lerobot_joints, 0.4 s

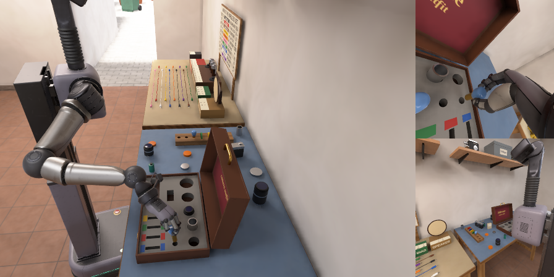R joints 117 134 61 108 31 51 -126, 263 -619 104, 13 -21 -97, 49 -83 25, 20, tips 13 22 104, 20 55 105, 5 54 105, -8 36 47. Torso joints 833. Base. Camera 153 -1141 803, 32 77 -56, 93 -36 4
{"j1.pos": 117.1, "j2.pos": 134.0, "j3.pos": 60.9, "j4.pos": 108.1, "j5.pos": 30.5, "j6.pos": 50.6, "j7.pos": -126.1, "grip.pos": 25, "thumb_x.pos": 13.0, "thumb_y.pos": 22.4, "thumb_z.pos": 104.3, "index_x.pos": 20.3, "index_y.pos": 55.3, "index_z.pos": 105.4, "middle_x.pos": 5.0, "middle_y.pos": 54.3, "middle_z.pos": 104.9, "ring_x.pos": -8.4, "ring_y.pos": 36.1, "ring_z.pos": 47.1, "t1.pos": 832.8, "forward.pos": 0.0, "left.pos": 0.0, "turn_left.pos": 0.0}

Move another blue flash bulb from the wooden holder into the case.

{"j1.pos": 117.2, "j2.pos": 133.7, "j3.pos": 60.8, "j4.pos": 108.1, "j5.pos": 30.4, "j6.pos": 50.9, "j7.pos": -125.9, "grip.pos": 6, "thumb_x.pos": 14.0, "thumb_y.pos": 30.5, "thumb_z.pos": 102.1, "index_x.pos": 19.4, "index_y.pos": 50.2, "index_z.pos": 104.2, "middle_x.pos": 5.0, "middle_y.pos": 51.3, "middle_z.pos": 103.9, "ring_x.pos": -8.4, "ring_y.pos": 36.2, "ring_z.pos": 47.1, "t1.pos": 832.8, "forward.pos": 0.1, "left.pos": -0.1, "turn_left.pos": 0.0}
